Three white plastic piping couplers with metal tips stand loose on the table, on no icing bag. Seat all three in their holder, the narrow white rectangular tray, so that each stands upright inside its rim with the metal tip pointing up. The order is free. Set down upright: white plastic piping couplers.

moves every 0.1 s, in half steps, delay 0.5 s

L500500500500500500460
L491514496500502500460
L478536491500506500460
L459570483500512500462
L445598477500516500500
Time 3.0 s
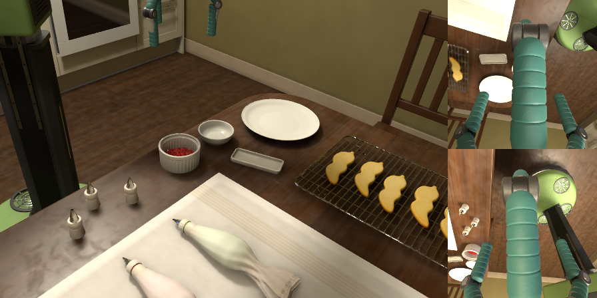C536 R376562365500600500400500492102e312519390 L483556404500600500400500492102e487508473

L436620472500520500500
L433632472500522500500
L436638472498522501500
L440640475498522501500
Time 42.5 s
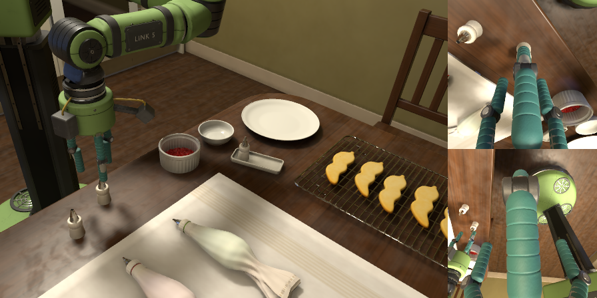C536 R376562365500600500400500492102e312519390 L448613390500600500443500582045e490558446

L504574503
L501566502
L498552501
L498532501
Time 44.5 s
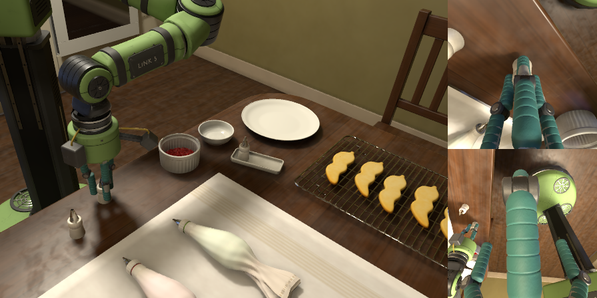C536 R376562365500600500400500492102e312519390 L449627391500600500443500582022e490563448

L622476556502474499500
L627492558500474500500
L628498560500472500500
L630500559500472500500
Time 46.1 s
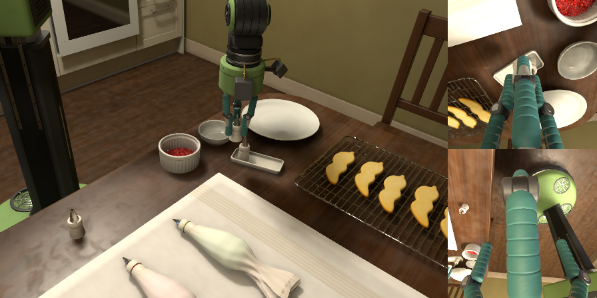C536 R376562365500600500400500492102e312519390 L514609421500600500411499546022e494533485

hold
hold
L500518500
L499536498500498500500
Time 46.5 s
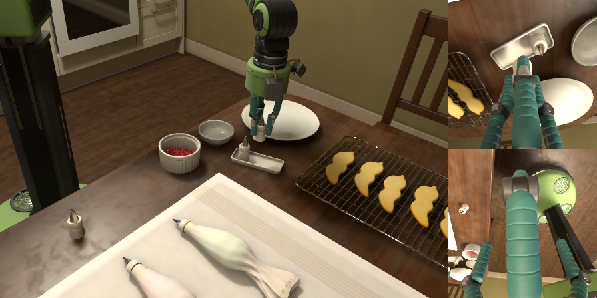C536 R376562365500600500400500492102e312519390 L525612426500600500407500537022e494533485

L500556500
L499564498
L500562500
L500556500
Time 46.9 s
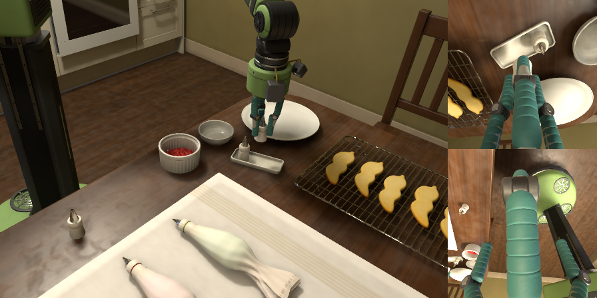C536 R376562365500600500400500492102e312519390 L525612426500600500407500537022e494534485

L500542500
L500530500
L500518500
hold
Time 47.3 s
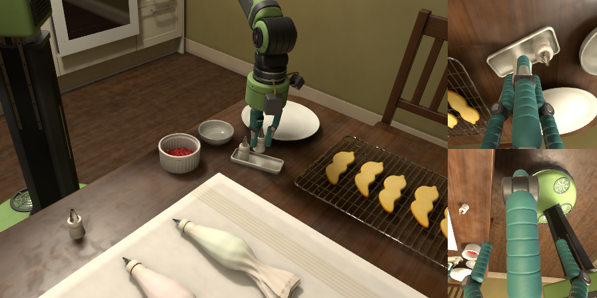C536 R376562365500600500400500492102e312519390 L525620426500600501407500536022e495536483

hold
hold
L500502500500498500500
hold
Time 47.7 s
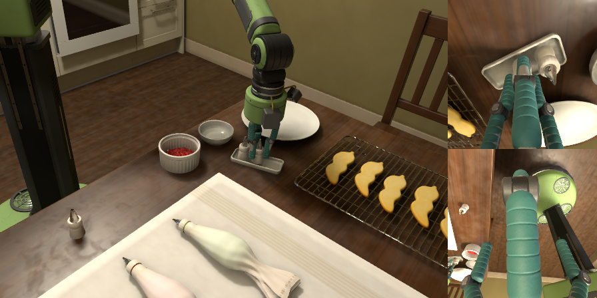C536 R376562365500600500400500492102e312519390 L525627426500600500407500536022e495538481

hold
hold
L500502500500500500523
hold
hold
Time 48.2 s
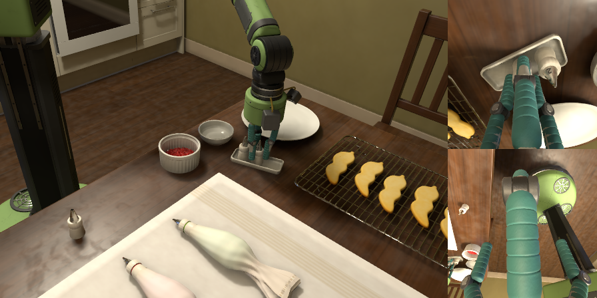C536 R376562365500600500400500492102e312519390 L525628426500600500407500536022e495538480

hold
hold
hold
hold
hold
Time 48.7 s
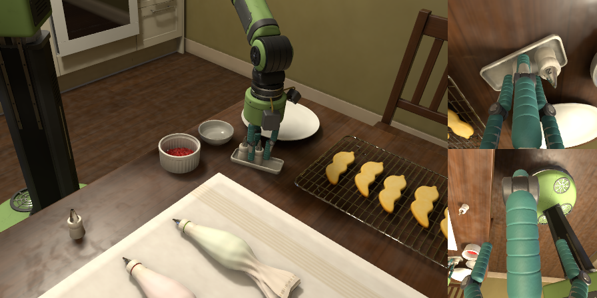C536 R376562365500600500400500492102e312519390 L525628426500600500406500535035e495538480

L500474500
L499444498
L488410490
L469394480
L439406460
L411432441
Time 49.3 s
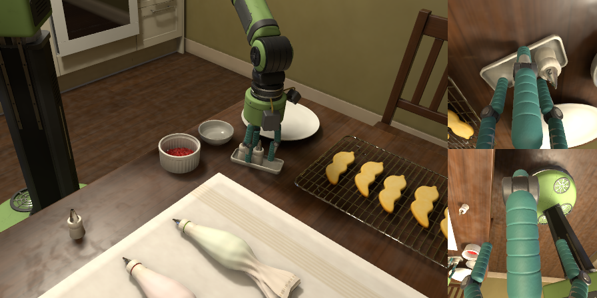C536 R376562365500600500400500492102e312519390 L525628426500600500406500535045e495538480

L392464426
L381484418
L378496417
L376500418
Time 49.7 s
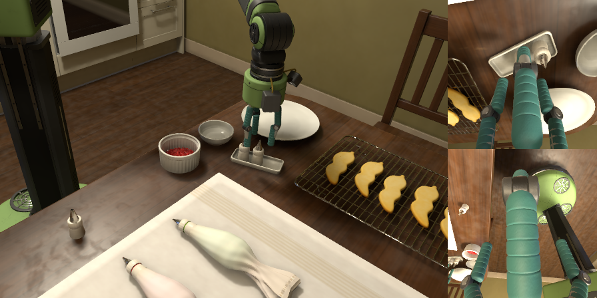C536 R376562365500600500400500492102e312519390 L523615424500600500406500535045e494535483

L376500418
L377500415
L377500415
L377500415e489560400
